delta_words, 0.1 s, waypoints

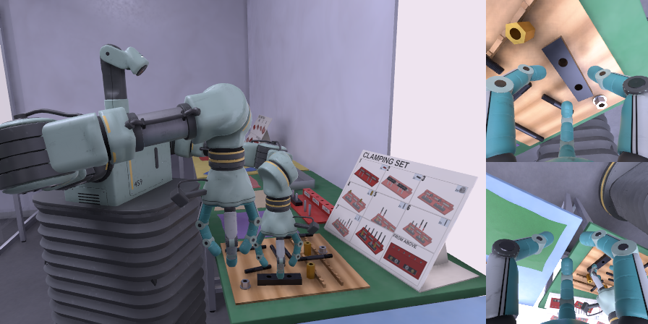R -30 276 577, 0 100 0, -9 0 100, 40, tips 0 -29 147, 24 14 147, -24 14 147. L 76 437 824, 0 100 0, -2 0 -100, 62, tips 0 39 147, 34 -19 147, -34 -19 146. Base. Camera 486, -1 20 98, 100 3 0

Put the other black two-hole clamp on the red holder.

R right 0 close 1t500500500i500500500m500500500 L left 1 down 24 tipaway 0 open 1t500500500i500500500m500500500 B500500500
